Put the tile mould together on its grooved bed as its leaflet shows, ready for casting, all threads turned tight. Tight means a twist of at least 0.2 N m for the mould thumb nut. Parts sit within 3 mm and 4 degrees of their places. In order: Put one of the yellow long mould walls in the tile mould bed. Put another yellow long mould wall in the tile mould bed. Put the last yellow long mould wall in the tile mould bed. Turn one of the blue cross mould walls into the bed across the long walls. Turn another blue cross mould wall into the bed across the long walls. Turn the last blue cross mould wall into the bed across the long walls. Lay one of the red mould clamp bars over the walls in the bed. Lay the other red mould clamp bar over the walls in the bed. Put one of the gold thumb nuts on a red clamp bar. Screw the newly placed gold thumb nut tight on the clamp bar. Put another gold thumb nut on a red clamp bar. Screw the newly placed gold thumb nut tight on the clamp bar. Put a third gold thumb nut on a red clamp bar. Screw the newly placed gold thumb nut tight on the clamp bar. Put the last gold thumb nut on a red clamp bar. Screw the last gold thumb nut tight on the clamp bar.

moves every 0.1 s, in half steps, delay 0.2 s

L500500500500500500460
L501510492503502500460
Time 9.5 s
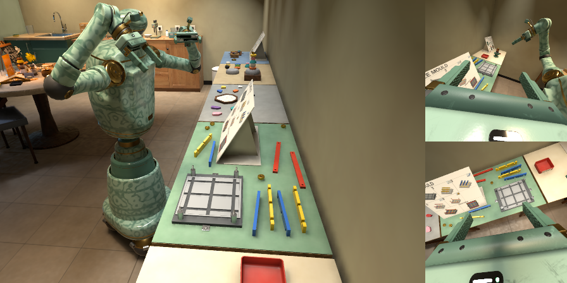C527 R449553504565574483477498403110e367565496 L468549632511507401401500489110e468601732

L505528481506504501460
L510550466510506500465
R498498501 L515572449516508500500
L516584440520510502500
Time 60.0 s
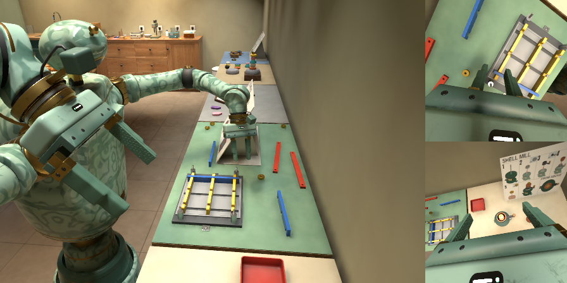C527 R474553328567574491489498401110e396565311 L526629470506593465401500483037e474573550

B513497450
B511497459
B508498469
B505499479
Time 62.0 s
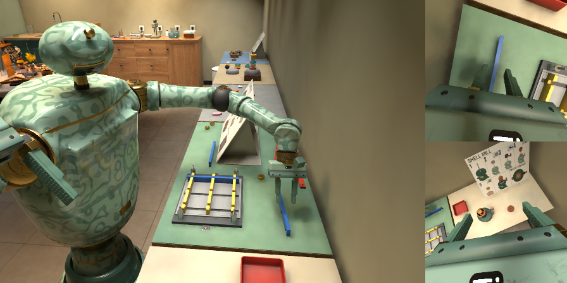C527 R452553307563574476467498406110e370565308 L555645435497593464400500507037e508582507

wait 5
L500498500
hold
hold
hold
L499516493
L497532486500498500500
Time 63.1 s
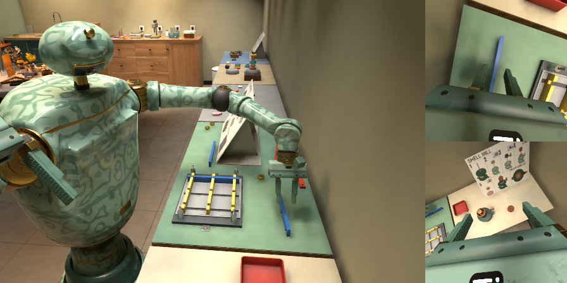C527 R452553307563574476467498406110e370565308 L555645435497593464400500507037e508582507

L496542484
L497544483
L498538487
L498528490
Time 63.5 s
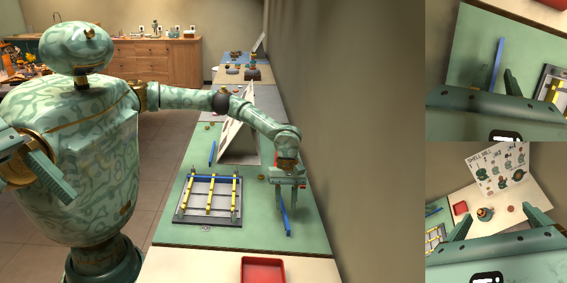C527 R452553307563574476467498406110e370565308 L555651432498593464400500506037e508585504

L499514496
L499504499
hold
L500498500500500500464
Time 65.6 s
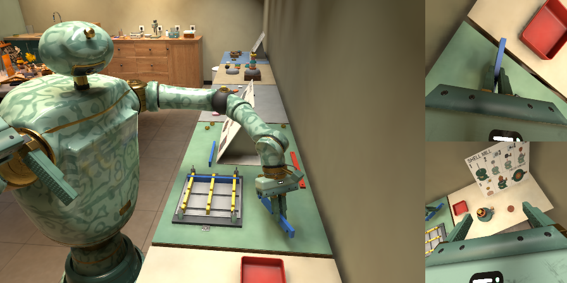C527 R452553307563574476467498406110e370565308 L546643413513593467406500465010e509580496

L481482468500464500500
L481482468500464500500
L480484466500464500500
L480484466500464500500
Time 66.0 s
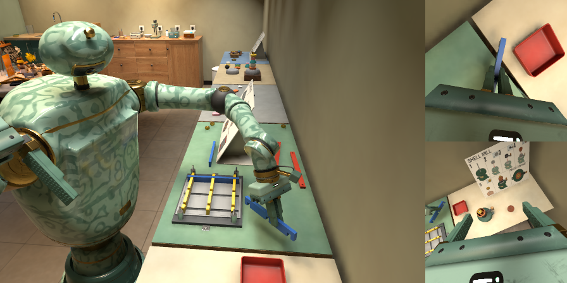C527 R452553307563574476467498406110e370565308 L542640405522593471420500440010e508578489

L480484466499464499500
L481484468499466499500
L480484466500466500500
L478482465500464500500
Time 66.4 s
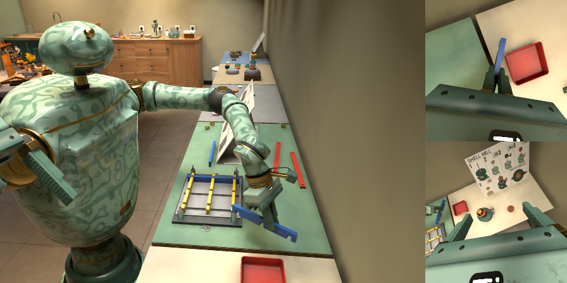C527 R452553307563574476467498406110e370565308 L538636398529593478439500421010e507575480

L477482464500464500500
L476482462500466500500
L476482462500468500500
L476482465500470500500
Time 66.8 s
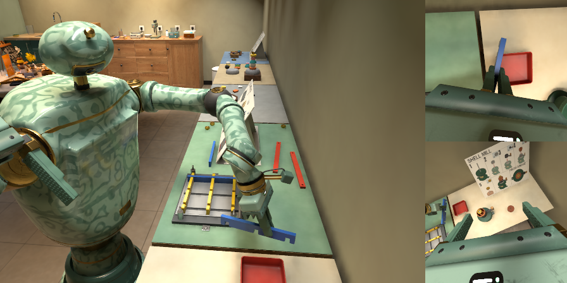C527 R452553307563574476467498406110e370565308 L533633390534593487463500407010e503572468

L480484472499476499500
L486490480499484499500
L493494490
L497498497500498500500
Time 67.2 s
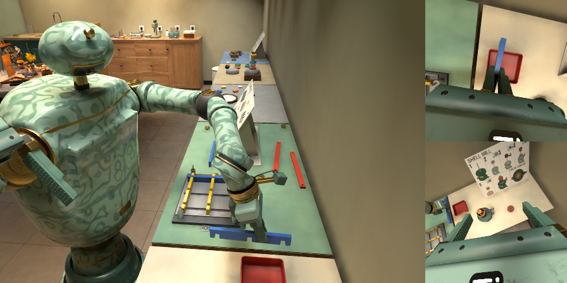C527 R452553307563574476467498406110e370565308 L529629382536593494484500401010e497570456

hold
hold
hold
B497504499
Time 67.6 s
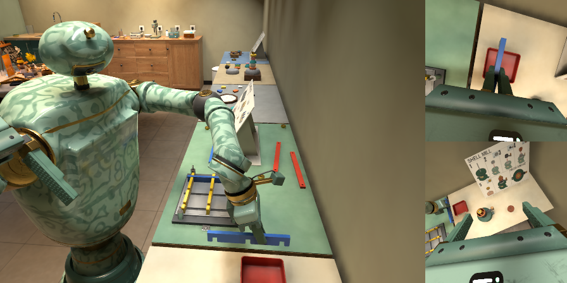C527 R452553307563574476467498406110e370565308 L528629381536593496488500401010e496570454

B493510500
B488517500
B483523500
B479529500
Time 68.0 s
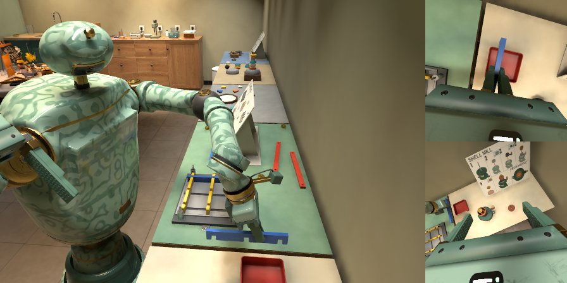C527 R451553310563574476467498406110e369565311 L527629384536593496488500401010e495570457

B475534501
B471539501
B469543500
B467546500
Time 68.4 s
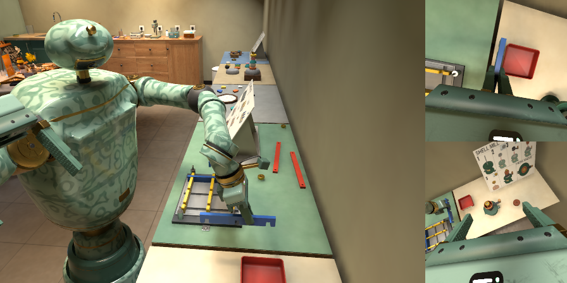C527 R446553327563574476467498406110e364565325 L522629400536593496488500401010e490570471

B466547501
B466546501
B466546501
B468544500
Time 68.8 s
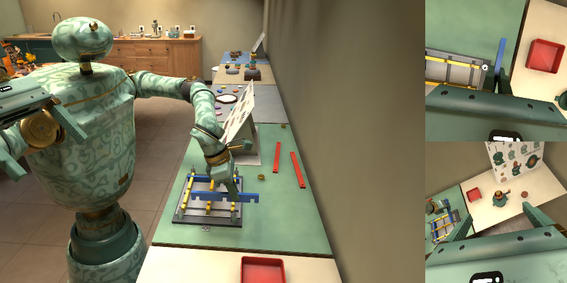C527 R439553351563574476467498406110e357565348 L514629425536593496488500401010e483570495

B470541500
B473537501
B477532501
B481526500
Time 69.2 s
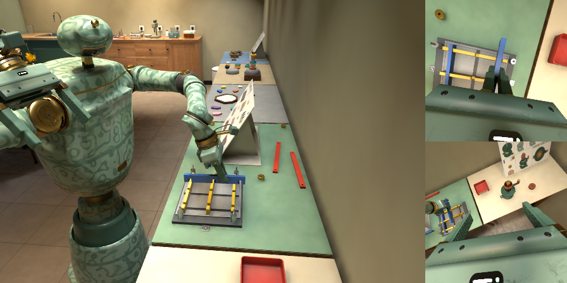C527 R432553373563574476467498406110e350565371 L507629447536593495488500401010e476570518

B486520500
B491513500
B495506500
hold
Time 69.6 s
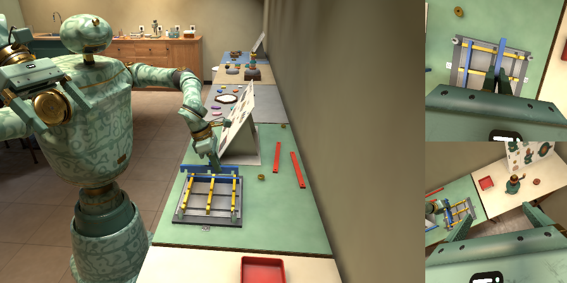C527 R428553386563574476467498406110e346565385 L503629460536593495488500401010e471570532

hold
hold
hold
hold
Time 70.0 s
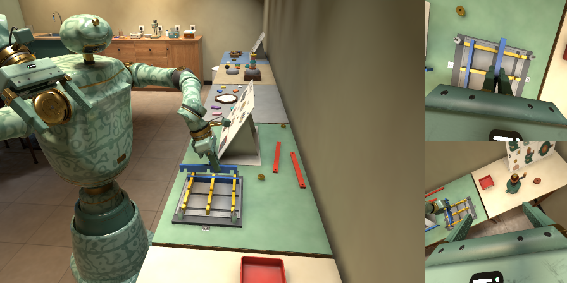C527 R428553387563574476467498406110e345565387 L503629460536593496488500401010e470570534

hold
L501518501
L506538503
L507556501
L506564503
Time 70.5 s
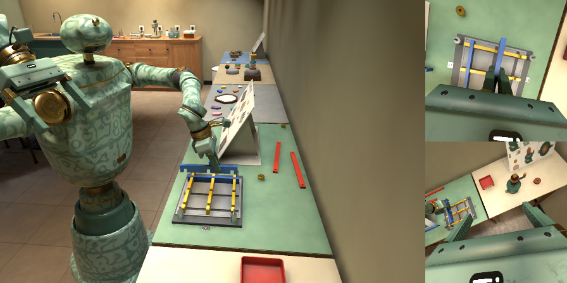C527 R428553387563574476467498406110e345565387 L503630460536593496488500401010e471571534

L504554501500500500500
L500536500
L499518501
hold
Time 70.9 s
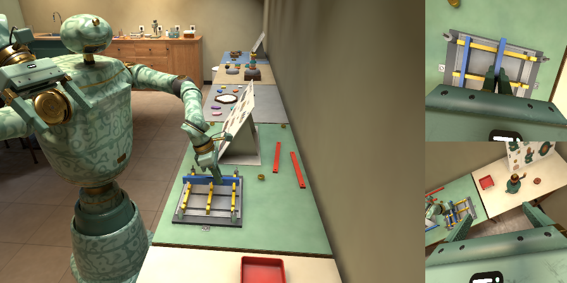C527 R428553387563574476467498406110e345565387 L505643461536593496488500401010e470579533

hold
hold
hold
hold
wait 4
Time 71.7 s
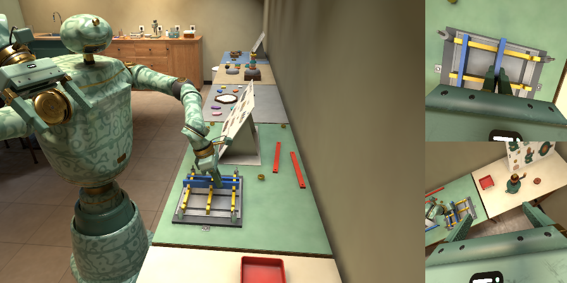C527 R428553387563574476467498406110e345565387 L505646461536593496488500401010e470580533

L499498501
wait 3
L500502500499498501500
L500504500
L500506500
L500508500
L499510501
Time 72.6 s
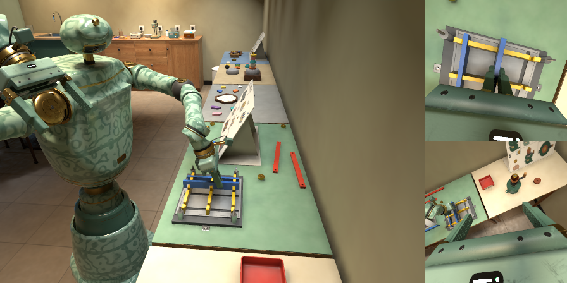C527 R428553387563574476467498406110e345565387 L505646461535593496489499401010e470581533

L499510501
L499510501
L499508501
L500508500
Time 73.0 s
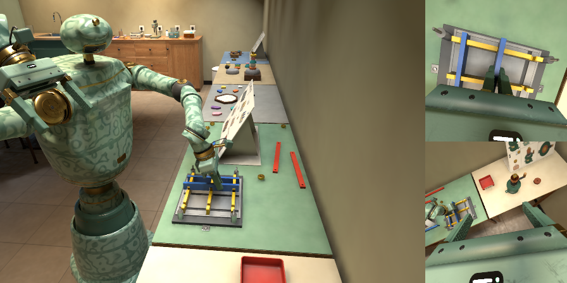C527 R428553387563574476467498406110e345565387 L505648461535593496489499401010e470582532

L500508500
L500510500
L500510500
L499508501
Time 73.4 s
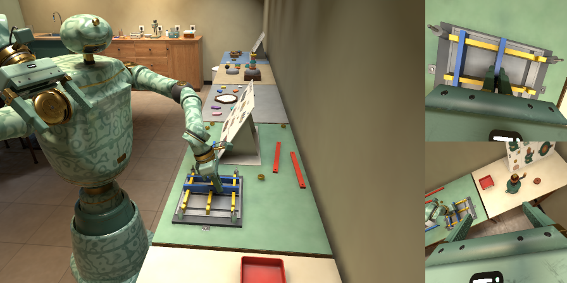C527 R428553387563574476467498406110e345565387 L505651461535593496489499401010e469584532

L499508501
L499510501
L499510501
L500508500
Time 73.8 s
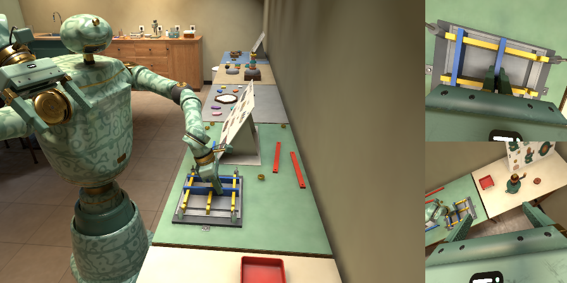C527 R428553387563574476467498406110e345565387 L505653461535593496489499401010e469585532

L501508501
hold
L500500500
hold
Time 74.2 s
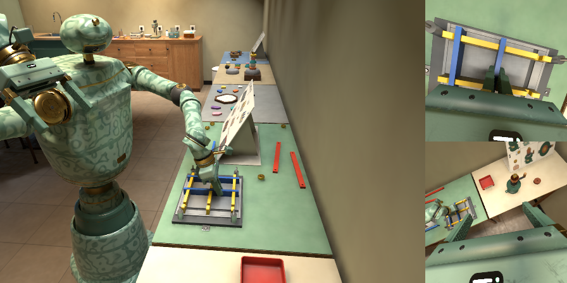C527 R428553387563574476467498406110e345565387 L505654461535594495489499401010e468586531

hold
hold
hold
hold
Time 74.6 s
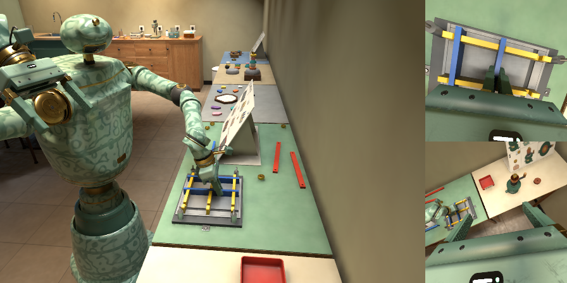C527 R428553387563574476467498406110e345565387 L505654461535594496489499401010e468586531

L500500503
hold
R499502499500502500500
R499508499503504500500
R499512499504504501500
R499514499504506501500
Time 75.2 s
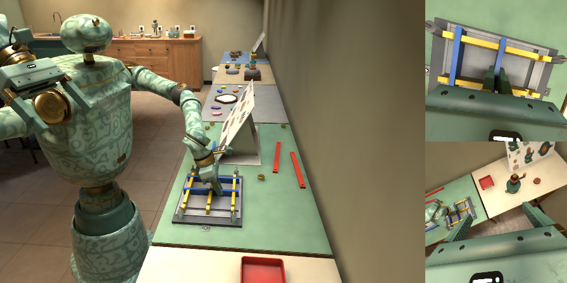C527 R428553386563574476467498406110e345566387 L505654461535594495489499401010e469586532

R500518500506506500500
R504520501506506500500
R509520506504506501500e513516496 Le500498500
R511518508504504501500e520516494
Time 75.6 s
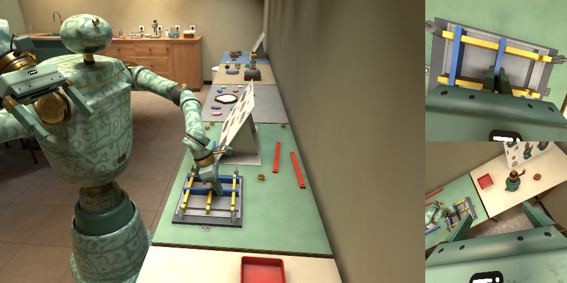C527 R428557386562575476463501407110e347569386 L505654461535594495489499401010e469586532

R516518515504504501500e527516493 Le500500497
R519516518e528508491
R519510518500502503500e527504496 Le500500500
R519506521e527498493
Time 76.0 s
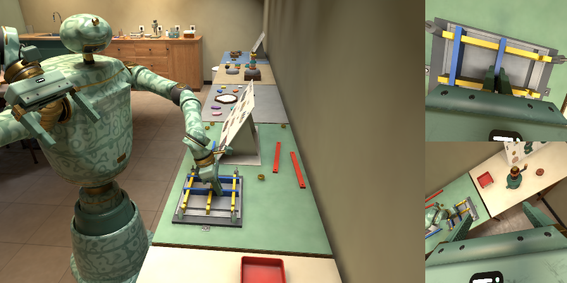C527 R430561388561576477460504409110e350572385 L505654461535594495489499401010e468586532

R517502520499502501500e525496494
R516500518496502501500e524492496
R513498518e520490497
R510498515497500500500e514492497
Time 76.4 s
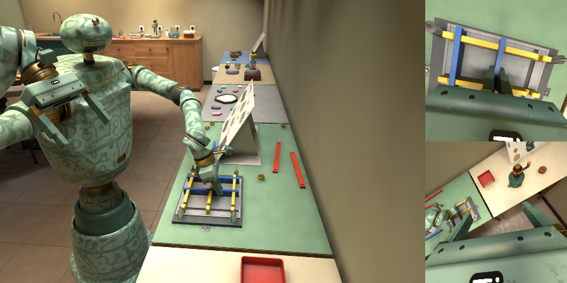C527 R434563392559577475458503409110e356572384 L505654461535594495489499401010e468586532

R507498510497500500500e513494498
R504498507e507496499
R501498504499500501500
R499498501
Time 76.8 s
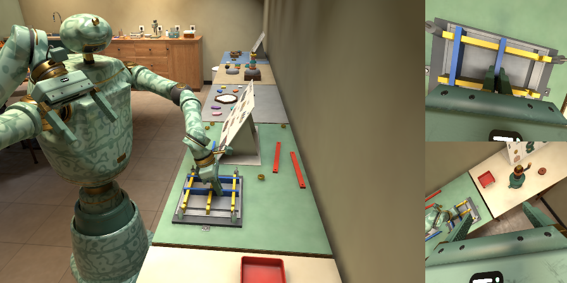C527 R437563395558577473457501409110e360571384 L505654461535594495489499401010e468586532

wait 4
R499498501
hold
hold
R499498501 L499498501500500500521
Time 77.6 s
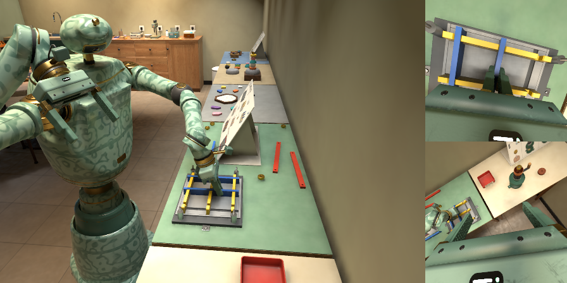C527 R437562395558577473457500409110e360570384 L505654461535594495489499401010e469586532

L500494503
L500478506
L499460510501500499500
L499442530501502499500
L503428554500506497500
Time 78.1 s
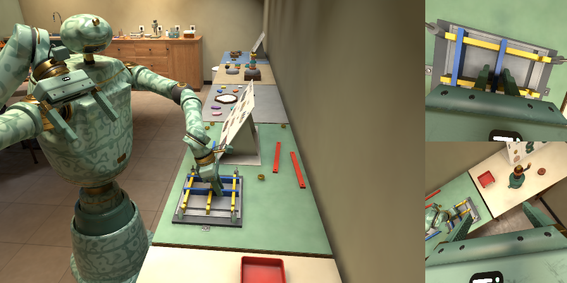C527 R437562395558577473458500409110e360570384 L505652461535594495489499401031e469584533

R500498503 L505424572499510493500
L503426579499514493500
L502428581500516492500
L503430582500516492500
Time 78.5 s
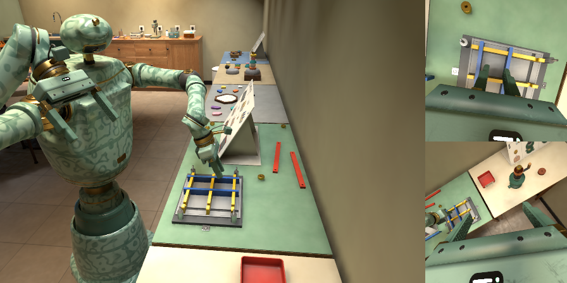C527 R437562395558577473458500409110e360570384 L505638472538592493485499401031e477573546

L505434583499516490500
L503434585499516490500
L503432585499516490500
L503432585497516492500
